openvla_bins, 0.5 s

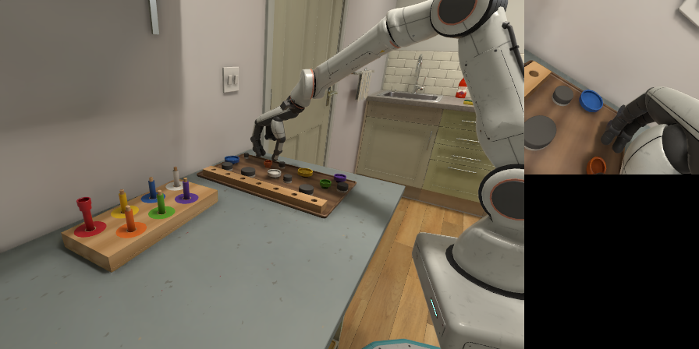R 20 -76 1048, -6 91 41, -77 -31 56, 41, tips 21 35 177, 34 98 178, 9 98 178, -14 57 93, -31 55 85. Base. Camera 1248, 3 -92 -39

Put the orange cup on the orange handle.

130 144 131 128 128 128 69 128 130 128 128 127 128 128 127 128 128 128 128 128 128 128 128 128 128
